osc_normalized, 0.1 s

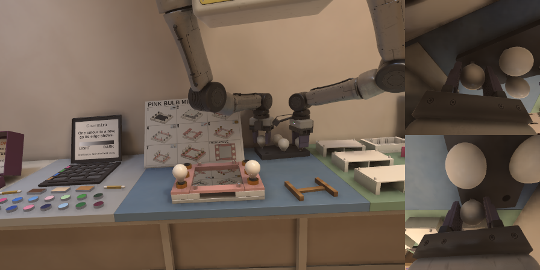R 385 -152 54, 0 0 -100, 94 34 0, 44. L 418 4 59, 0 0 -100, -34 -94 0, 44. Base. Camera -656 9 361, 94 23 -24, 22 -97 -8

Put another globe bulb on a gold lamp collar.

[0.000, 0.000, 0.000, 0.000, 0.000, 0.000, 0.13, -0.039, 0.010, 0.088, 0.001, 0.000, 0.027, 0.13, 0.000, 0.000, 0.000]
